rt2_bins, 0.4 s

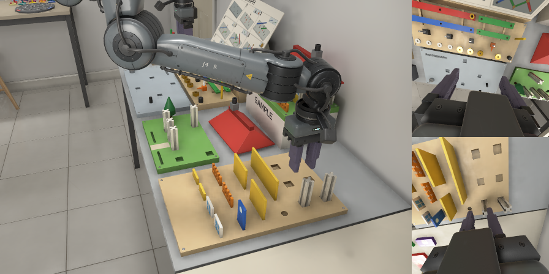R 397 -398 114, 0 0 -100, 100 0 0, 31. L 300 279 196, 0 0 -100, 0 -100 0, 94. Base. Camera 2 -941 611, 24 80 -55, 95 -30 -1

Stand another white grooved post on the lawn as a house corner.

0 137 116 115 128 128 128 170 128 128 128 128 128 128 0 128 128 128
